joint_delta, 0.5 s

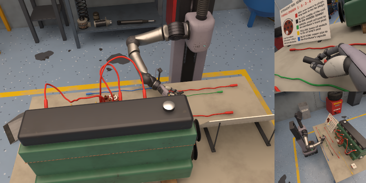R joints 145 106 19 112 -32 -35 -8, 429 -206 47, -1 94 -35, 100 1 0, 0, tips 20 37 103, 18 58 108, 4 29 64, -10 66 102. Torso joints 582. Base. Camera 1394 -485 1102, -69 3 -72, 9 100 -4

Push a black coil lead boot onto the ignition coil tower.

R500500500500500500500501t493499502i499484497m500500500r499488498
